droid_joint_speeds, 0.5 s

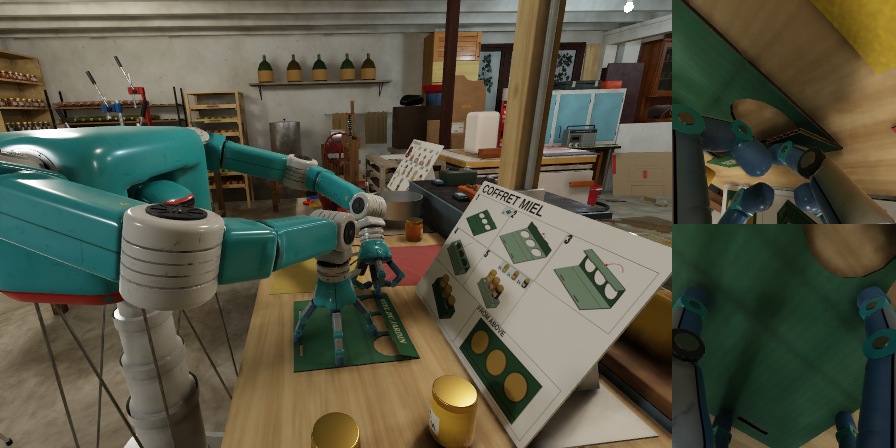R joints 76 37 -79 87 -98 78 -33, 482 -124 812, 1 0 -100, 17 -99 0, 126, tips 0 -73 123, 73 0 123, 0 74 123, -74 0 122. L joints 73 28 -73 64 -83 51 143, 569 19 816, 11 -53 -84, -15 82 -54, 0, tips 0 -7 119, 19 0 91, 0 -19 91, -19 0 91. Torso joints 406. Base. Camera 540 -684 1219, -9 95 -31, 100 8 -3

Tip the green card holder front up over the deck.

[0.00, 0.00, 0.00, 0.00, 0.00, 0.00, 0.00, 0.06, 0.000, 0.002, -0.001, 0.000, 0.000, 0.000, 0.000, -0.002, 0.000, 0.002, 0.000, 0.001, 0.00, 0.00, 0.00, 0.00, 0.00, 0.00, 0.00, 0.90, 0.000, 0.015, 0.006, 0.000, 0.000, 0.000, 0.000, 0.000, 0.000, 0.000, 0.000, 0.000, 0.000, 0.000, 0.000, 0.000]
